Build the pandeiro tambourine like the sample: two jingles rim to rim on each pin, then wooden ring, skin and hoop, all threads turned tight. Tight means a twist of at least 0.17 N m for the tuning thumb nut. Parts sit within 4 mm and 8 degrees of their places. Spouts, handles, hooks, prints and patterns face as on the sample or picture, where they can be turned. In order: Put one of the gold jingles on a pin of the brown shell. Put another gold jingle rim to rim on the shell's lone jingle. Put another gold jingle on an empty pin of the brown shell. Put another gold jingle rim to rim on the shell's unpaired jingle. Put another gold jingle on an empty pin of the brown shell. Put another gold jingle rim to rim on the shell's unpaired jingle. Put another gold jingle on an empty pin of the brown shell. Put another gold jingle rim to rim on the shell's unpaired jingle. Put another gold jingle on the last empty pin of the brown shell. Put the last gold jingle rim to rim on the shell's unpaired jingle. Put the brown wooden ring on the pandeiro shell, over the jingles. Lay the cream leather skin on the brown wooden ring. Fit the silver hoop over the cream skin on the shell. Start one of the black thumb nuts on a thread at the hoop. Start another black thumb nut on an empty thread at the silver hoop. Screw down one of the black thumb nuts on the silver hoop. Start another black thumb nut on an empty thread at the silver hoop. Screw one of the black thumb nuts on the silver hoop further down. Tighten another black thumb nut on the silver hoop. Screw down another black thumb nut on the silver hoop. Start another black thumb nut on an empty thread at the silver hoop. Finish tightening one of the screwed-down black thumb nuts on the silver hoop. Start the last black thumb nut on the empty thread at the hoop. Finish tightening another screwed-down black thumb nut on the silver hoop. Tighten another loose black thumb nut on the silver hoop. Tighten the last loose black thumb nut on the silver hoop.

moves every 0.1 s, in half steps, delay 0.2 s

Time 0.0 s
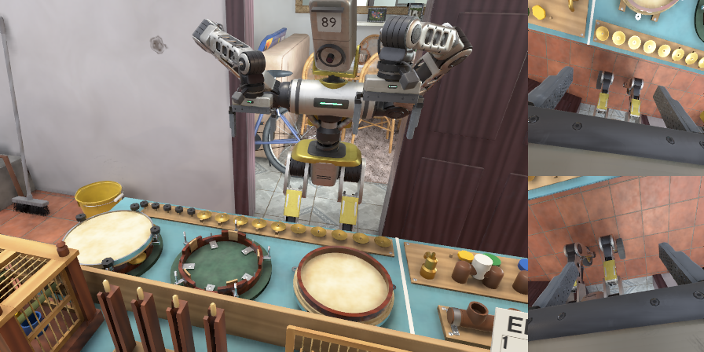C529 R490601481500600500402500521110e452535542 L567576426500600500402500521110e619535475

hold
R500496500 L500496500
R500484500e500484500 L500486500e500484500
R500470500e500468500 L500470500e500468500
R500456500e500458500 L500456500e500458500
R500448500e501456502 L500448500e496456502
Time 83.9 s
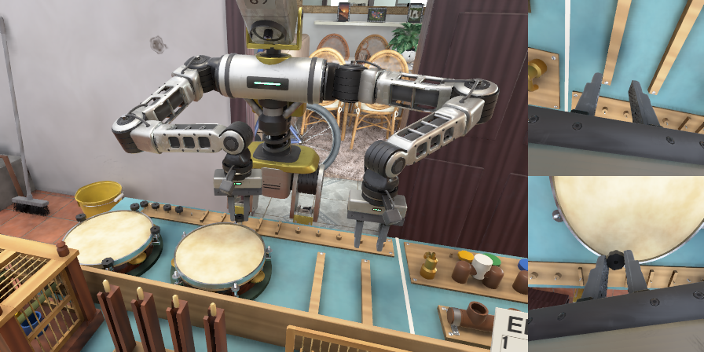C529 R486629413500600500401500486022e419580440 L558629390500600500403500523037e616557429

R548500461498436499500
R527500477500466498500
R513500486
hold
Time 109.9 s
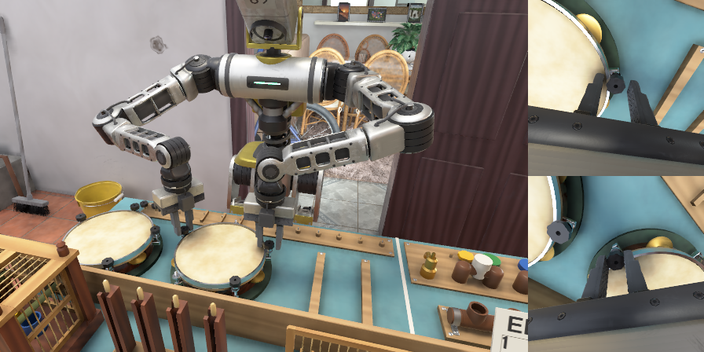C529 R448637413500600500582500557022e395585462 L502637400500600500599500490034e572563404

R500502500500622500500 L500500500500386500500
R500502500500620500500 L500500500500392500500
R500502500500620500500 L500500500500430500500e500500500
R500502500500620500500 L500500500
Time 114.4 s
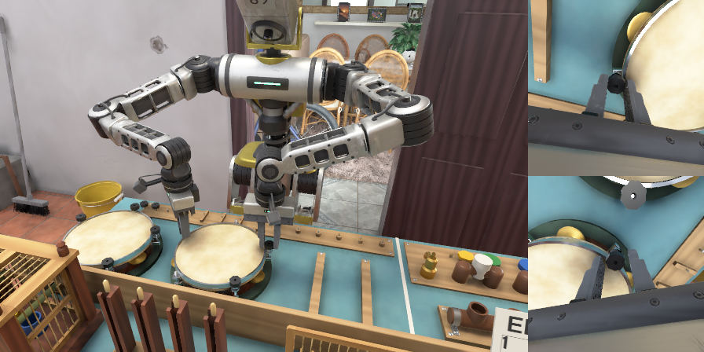C529 R448637413500600500449500586033e394579460 L502637400500600500403500526023e570559403

R500500500500384500500 L500500500500614500500
R500500500500384500500 L500500500500608500500
R500500500500384500500 L500500500500570500500
R498500500500392500500
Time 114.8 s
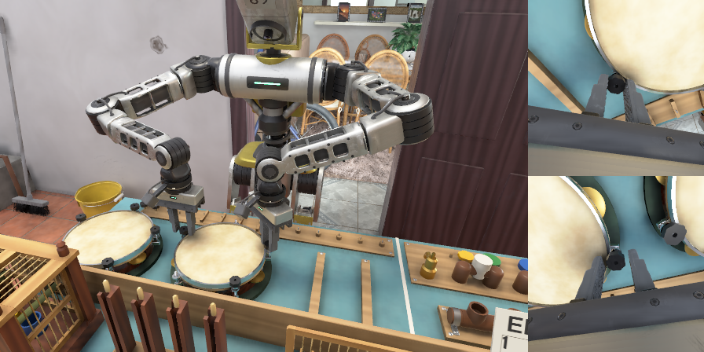C529 R448637413500600500402500519033e393576460 L502637400500600500454500589023e570558403

R500500500500432500500
R500500500500474500500
hold
hold
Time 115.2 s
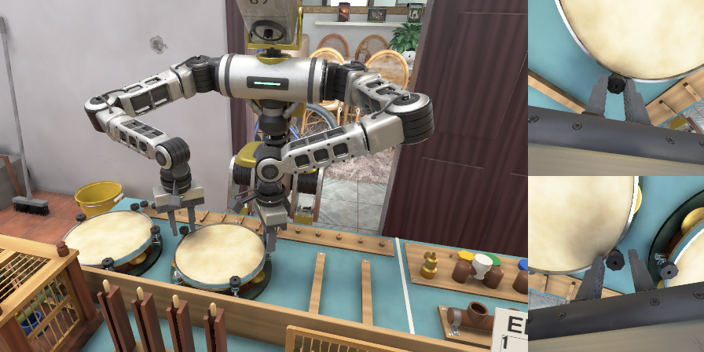C529 R448637413500600500409500458033e393574459 L502637400500600500473500596023e570558403

R500500500500502500467
hold
hold
hold
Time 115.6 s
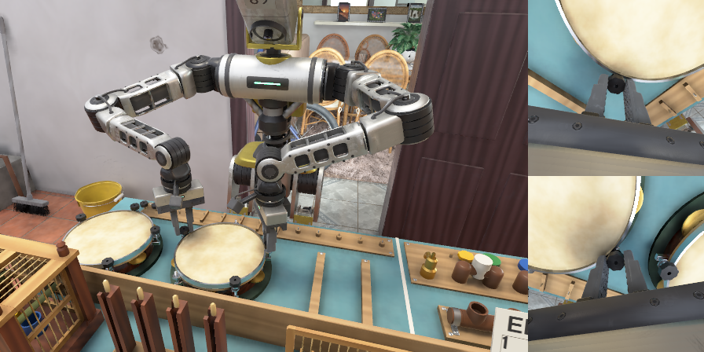C529 R448637413500600500409500458022e393574459 L502637400500600500473500596023e570558403

L500500500500500500511
hold
hold
hold
R500500500500508500500
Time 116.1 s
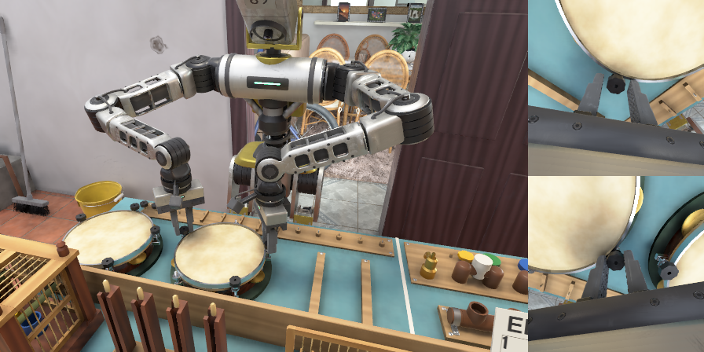C529 R448637413500600500409500458022e393574459 L502637400500600500473500596034e570558403

R500500500500546500500
R500500500500588500500 L500500500500492500500
R500500500500610500500 L500500500500454500500
R500500500500616500500 L500500500500412500500e500498498
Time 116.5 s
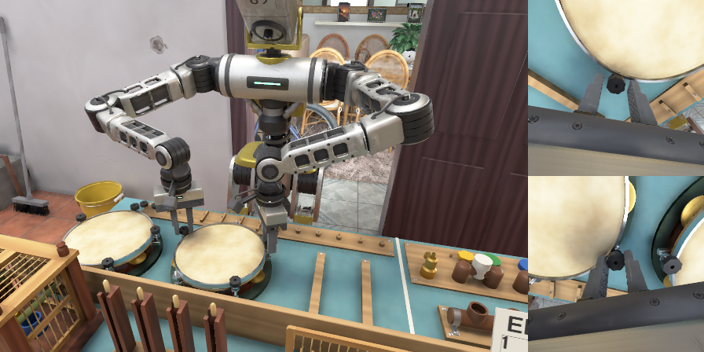C529 R448637413500600500402500479022e393575459 L502637400500600500473500596034e570558403

R500500500500616500500 L500500500500390500500
R500500500500616500500 L500500500500384500500
R500500500500616500500 L500500500500384500500
R500500500500616500500 L500502500500384500500
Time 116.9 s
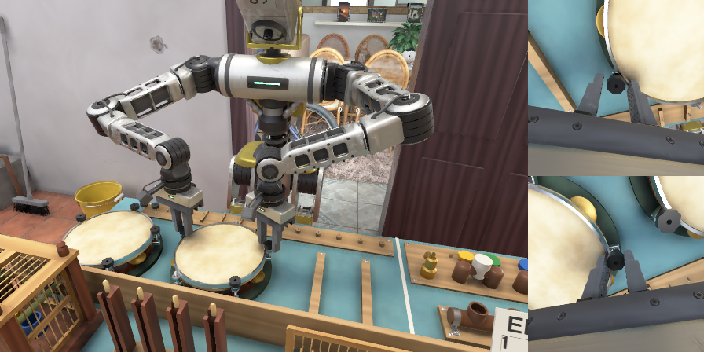C529 R448637413500600500419500559022e393578460 L502637400500600500421500561034e570558403

R500500500500616500500 L500500500500384500500e500502500
R500500500500616500500 L500500500500384500500
R500500500500616500500 L500500500498384500500
R500500500502616500500 L500500500500384500500
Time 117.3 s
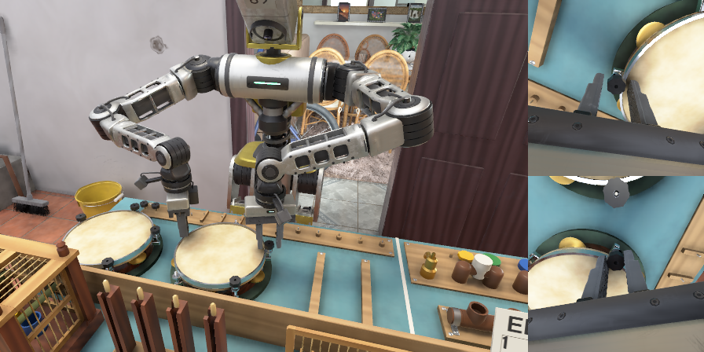C529 R448637413500600500491500600022e394581461 L502637400500600500402500481034e571559403

R500500500502616500500e502510501 L500500500500384500500e500502500
R500500500500616500500 L500500500500384500500
R500500500500618500500 L500500500500384500500
R500500500500618500500 L500500500500384500500
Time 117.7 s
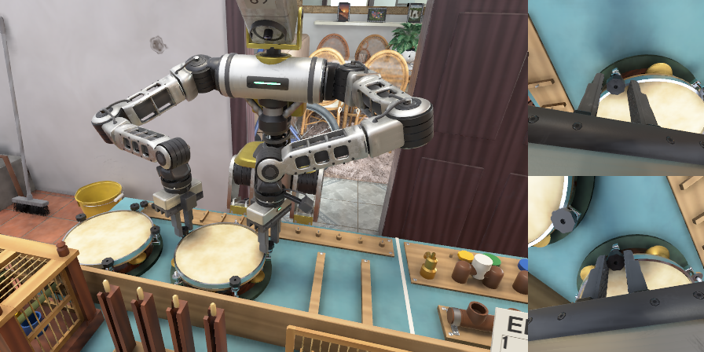C529 R448637413500600500568500573022e395584462 L502637400500600500449500414034e571560403

R500500500500616500500 L500500500500384500500
R500500500500616500500 L500500500500384500500e500500500
R500500500500616500500 L500500500498384500500
R500500500500616500500 L500500500498386500500
